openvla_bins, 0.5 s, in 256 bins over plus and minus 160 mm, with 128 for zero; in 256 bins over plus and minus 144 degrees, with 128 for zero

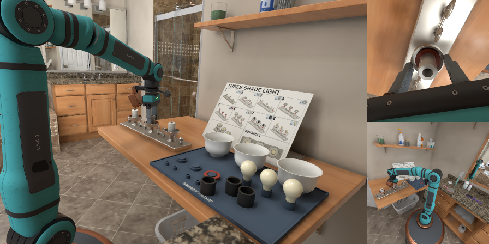R -151 -11 1064, -5 96 26, -22 24 -94, 61. Base. Camera 1156, 5 -96 -26

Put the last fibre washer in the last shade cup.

132 106 117 128 128 128 142 128 128 128
